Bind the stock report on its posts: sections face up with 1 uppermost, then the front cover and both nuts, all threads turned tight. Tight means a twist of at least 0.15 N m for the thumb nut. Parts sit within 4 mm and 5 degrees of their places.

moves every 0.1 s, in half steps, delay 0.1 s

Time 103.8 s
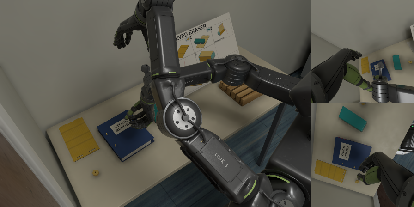C546 R459690412418555486550582528009t515535624i521559625m504559626r488560622l473562609e550651431 L475617420499600499579501439096t515512623i521394624m504394625r487393622l472396602e501616345

B545526557
L499498496 B545526557
B542523552
B534518543
B523512530
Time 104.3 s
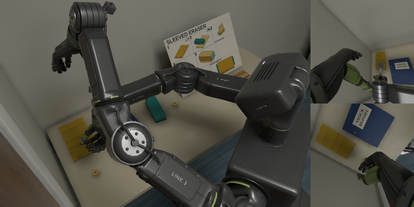C546 R419692384423556470545581538009t515535624i521559625m504559626r488560622l473562609e508651422 L432619395500600499590500456096t515512623i521394624m504394625r487393622l472396602e478616327

B511506515
hold
hold
hold
hold
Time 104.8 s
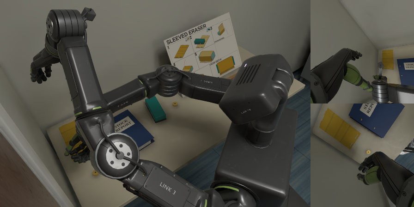C546 R415690378424556467542581540009t515535624i521559625m504559626r488560622l473562609e504651421 L429617390499600499591500459096t515512623i521394624m504394625r487393622l472396602e475616325

hold
hold
hold
hold
hold
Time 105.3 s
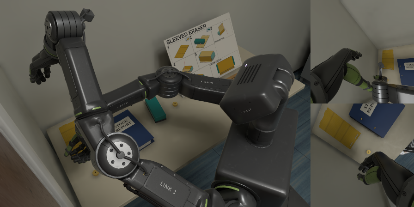C546 R414691378424556467543581540009t515535624i521559625m504559626r488560622l473562609e503651420 L427619390500600499592500460096t515512623i521394624m504394625r487393622l472396602e475616325

hold
R502504500 L502504500
R502516500e500520498 L502516501e501518504
R502530501e500536498 L502532501e503534505
R504544501e500546498 L504544501e500546502
